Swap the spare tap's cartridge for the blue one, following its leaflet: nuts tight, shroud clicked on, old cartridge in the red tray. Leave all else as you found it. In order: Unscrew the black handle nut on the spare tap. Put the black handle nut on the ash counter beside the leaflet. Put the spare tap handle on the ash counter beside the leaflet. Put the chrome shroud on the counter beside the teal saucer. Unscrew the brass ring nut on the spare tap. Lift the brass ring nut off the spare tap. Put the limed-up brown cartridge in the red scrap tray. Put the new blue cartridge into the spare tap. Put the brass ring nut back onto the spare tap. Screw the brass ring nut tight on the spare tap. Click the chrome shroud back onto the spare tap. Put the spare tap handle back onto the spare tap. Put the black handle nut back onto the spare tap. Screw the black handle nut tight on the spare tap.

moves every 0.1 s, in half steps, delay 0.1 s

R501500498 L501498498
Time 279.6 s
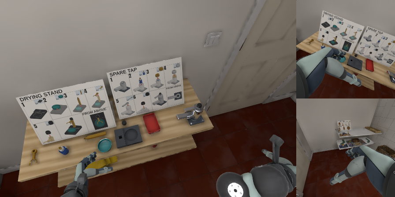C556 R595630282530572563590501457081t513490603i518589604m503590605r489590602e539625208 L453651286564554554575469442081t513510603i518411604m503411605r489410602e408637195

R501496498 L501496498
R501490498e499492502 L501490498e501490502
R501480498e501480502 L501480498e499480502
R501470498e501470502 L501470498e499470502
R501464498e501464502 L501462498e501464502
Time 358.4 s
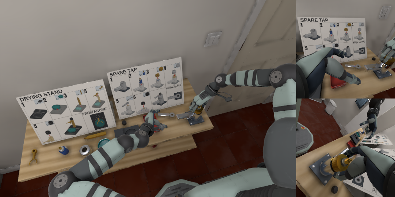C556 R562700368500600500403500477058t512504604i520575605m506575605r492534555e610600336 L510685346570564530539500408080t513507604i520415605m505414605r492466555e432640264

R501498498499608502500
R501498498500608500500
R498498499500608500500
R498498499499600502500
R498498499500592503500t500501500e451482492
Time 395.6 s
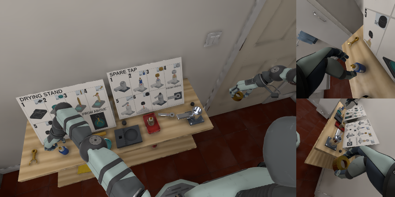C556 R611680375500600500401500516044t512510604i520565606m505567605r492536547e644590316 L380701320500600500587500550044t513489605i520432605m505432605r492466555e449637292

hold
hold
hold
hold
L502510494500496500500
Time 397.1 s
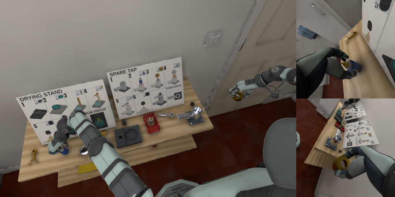C556 R611680375500600500401500516044t512510604i520565606m505567605r492536547e644591316 L379712319500600500582500557043t513489605i520433605m505433605r492466555e453647295

Lt500491500i500509500m500508500
Lt500489500i500510500m500510500
Li500508500m500508500
Lt500494498i499503499m500503499
Lt501489497i499506499m500505498r500500498
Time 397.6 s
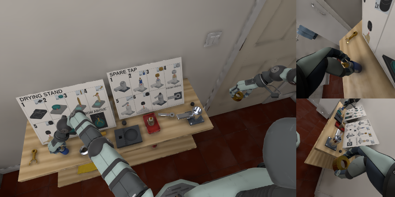C556 R611680375500600500401500516044t512510604i520565606m505567605r492536547e644591316 L379712319500600500582500557021t513477605i520444605m505443605r492466555e453647295

Lt501484495i499508498m500508497
Lm500509497r500500497
L504490495t501486496
L504480495t501488497i499505499r500500498e494474501
L502468494t500491497i499504499m499506498r500500498e490458497
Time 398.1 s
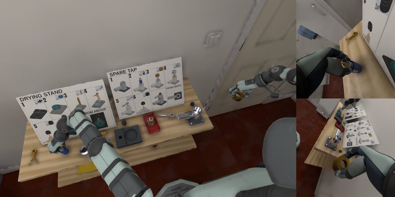C556 R611680375500600500401500516044t512510604i520565606m505567605r492536547e644590316 L379710319500600500582500557017t513475604i520447605m506444605r492466552e452644294

L504460495r500500498e490452497
L504466495r500500498e494462498
L502476494r500500498
L504488495
hold
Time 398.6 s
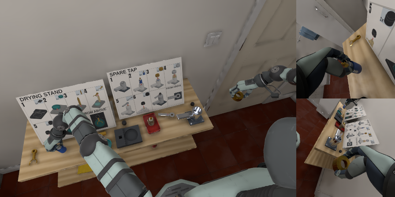C556 R611680375500600500401500516044t512510604i520565606m505567605r492536547e644590316 L379703319500600500582500557017t513475604i519447605m505444605r492466549e450635293

Lt500490498r500499499
hold
hold
hold
Lr500499499
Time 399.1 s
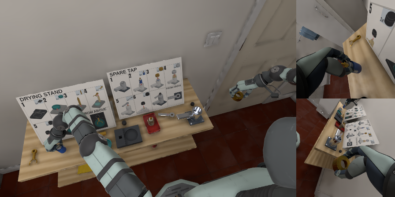C556 R611680375500600500401500516044t512510604i520565606m505567605r492536547e644590316 L379703319500600500582500557017t513475604i519447605m505444605r492465548e450635293

L506498495
hold
L504496495
hold
L504498495
L504498495500502500500
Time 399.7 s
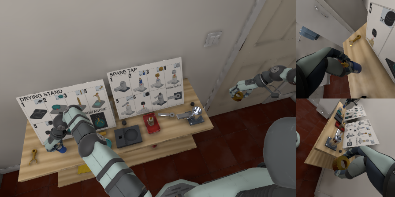C556 R611680375500600500401500516044t512510604i520565606m505567605r492536547e644590316 L380703319500600500582500557017t513475604i519447605m505444605r492464547e449634293

L501500493500518500500
L501498493500536500500
L502496494500556500500
L501498496500580500500
L502500497501594498500t500489496i499505498
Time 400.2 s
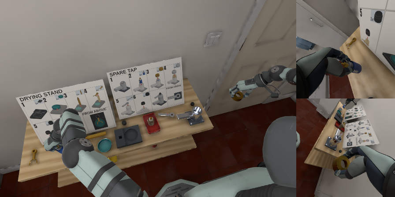C556 R611680375500600500401500516044t512510604i520565606m505567605r492536547e644590316 L380703318500600499597501526017t513475604i519447605m505444605r492464547e439619276

L504500498500598497500t500487496i499506498m500507498
L503500500500590497500t501485495m500508497e471494407
L503500500501574498500i499507498
Rt500523496i500490498 L504492498500558500500m500509497
L512472501500542500500t500488497i500506499m501508498
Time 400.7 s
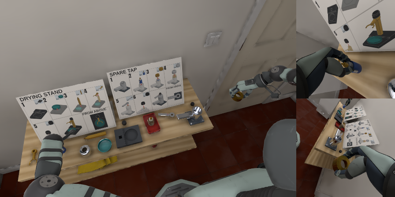C556 R611680375500600500401500516044t512510604i520565606m505567605r492536547e644591316 L380703318500600500586500448016t513475604i519447605m505444605r492464547e432616254

L535464507501532498500t500491498i500504499m501506499
L571472517501532498500m500506498
L596484524500536500500t501489497
L604490525500538500500
Rt503523496 L604490525501538498500
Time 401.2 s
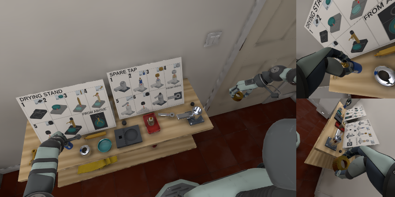C556 R611680375500600500401500516043t511510604i521565605m506567605r492536547e644591316 L397697323500600500563500422017t512475604i520448605m505445605r492464547e432611246

L603490527501536498500e503490500
L604490525500536500500t501487496i499505498m500507497e504488508
L603490524498536499500t501488497e506486515
L602490526500538497500t501489497i499504499m500506498e509484525
L602490526501538498500e511482531
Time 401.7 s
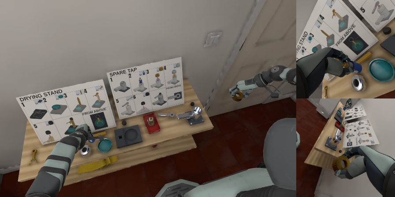C556 R611680375500600500401500516043t512510604i521565605m506567605r492536547e644591316 L425694330500600500532500405016t512475604i520448604m505445605r492464547e434607248

L604490525501538498500e513482535
L606490527501538498500e514484541
L603490527501536498500e517484546
L602490526501536498500e521484552
L602490526500538500500e524484554
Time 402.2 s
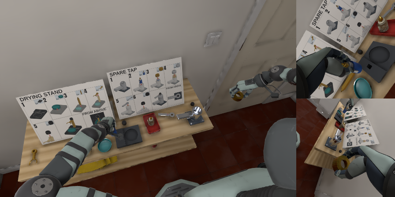C556 R611680375500600500401500516043t512510604i521565605m506567605r492536547e644591316 L454692338501600500497500400017t513475604i520448605m505445605r492464547e438602259

L603488527500538500500e527488559
L603490527501536498500
L603490524501536498500
L603490524501538498500
L602490526501538498500
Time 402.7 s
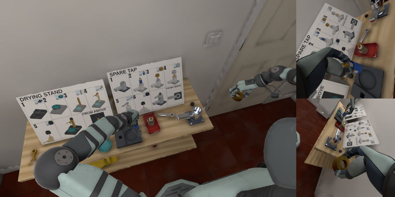C556 R611680375500600500401500516043t512510604i521565605m506567605r492536547e644591316 L482690346501600500462500408017t513475604i520448605m505445605r492464547e447598275

L603490527501536498500
Rt503523496i497490498 L603490527500536500500
L602490526500538500500
L602490526501538498500
L600490525501536498500
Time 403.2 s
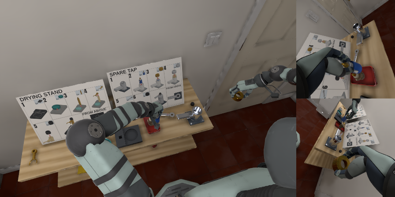C556 R611680375500600500401500516044t513509604i520565605m505566605r492536547e644590316 L511688354501600499431500427017t513475604i520448605m505445605r492464547e462597291

L600488525501536498500e561516552
L602490526501536498500e565522550
L600490525501536498500e572524548
L600490525501538498500e577526545
L599490526500536500500t502488496i499506498m500507497e581532543
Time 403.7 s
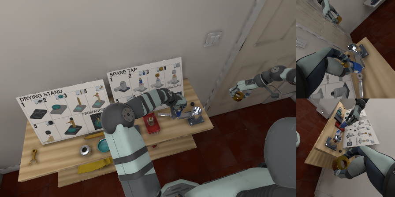C556 R611680375500600500401500516044t514509604i519565605m505566605r492536547e644591316 L540685361502600499410501456017t513475604i520448605m505445605r492464547e481602304

L597492525500534500500t502486496m500508497
Rt500523496i499490499m500488497 L592494521501534498500t502485495i499507497
L569500516501526498500m500508497
L534510506501512498500
L508512499t501488496i499505498m500507497
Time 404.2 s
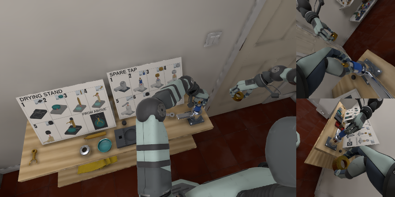C556 R611680375500600500401500516044t513509604i520565605m505566605r492536547e644590316 L563685368501600499401501483016t513475604i520448604m505445605r492464547e500610311

Lt500490497i499505499m500507498
L495500496i499504499m500506498
hold
hold
hold
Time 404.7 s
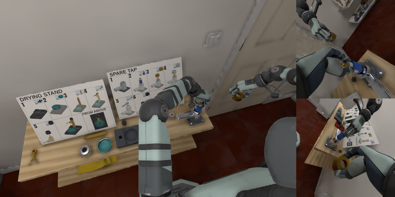C556 R611680375500600500401500516044t513509604i520565605m505566605r492536547e644590316 L563687367502600499401502483017t513475604i519448605m505445605r492464547e500611311

hold
hold
hold
Rt499523496
L494498498
hold
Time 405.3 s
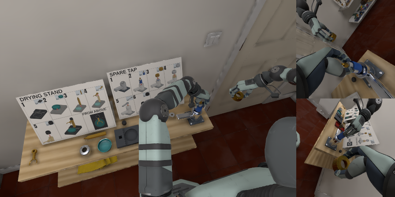C556 R611680375500600500401500516044t512510604i520565605m505567605r492536547e644590316 L563687368502600499401502483017t513475604i519448605m505445605r492464547e499611311

hold
L497498498
hold
hold
L499498494503502500500
Rt502523496 L499500494506502499500
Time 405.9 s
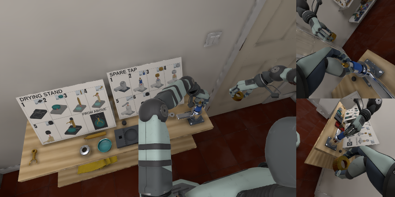C556 R611680375500600500401500516044t511510604i520565605m505567605r492536547e644590316 L563687368502600500401502484017t513475604i519448605m505445605r492464547e499611311

L496502495506502499500
L496506495506502499500
L498510496506500499500
L498516496
L498520496
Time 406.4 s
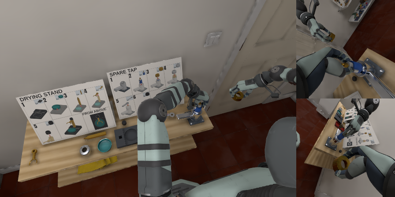C556 R611680375500600500401500516044t511510604i520565605m505567605r492536547e644590316 L562690367502600504401503485017t513475604i519448605m505445605r492464547e498611311

L500522497
L498522496
L498520496
L498516496
Rt503523496 L498510496
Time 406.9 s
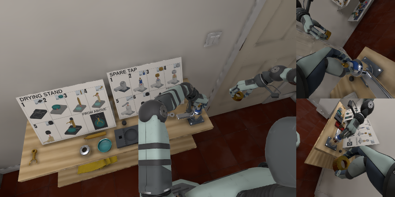C556 R611680375500600500401500516044t511510604i520565605m505567605r492536547e644590316 L562695367502600504401503485017t513475604i519448605m505445605r492464547e499615313

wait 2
L497500498t501489497i499506498m500508497
Li499505498m500507497
Lt501488497i499506498m499508497
Lt501486496i499507498m499509497
hold
Lt501486496
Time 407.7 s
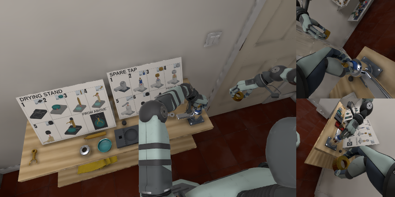C556 R611680375500600500401500516044t513510604i520565605m505566605r492536547e644590316 L562696367502600504401503485016t513475604i519448604m505445605r492464547e499615313

R500498497500496500500 Lt500489497i499505498m500507497
R500498497500474500500 Lt500496499i500502499m500502499
R500498497501448498500 Lt500501500i500499500m500499500
R497498498501422498500 L498500499
R497498498501406498500 Lt500501500i500499500
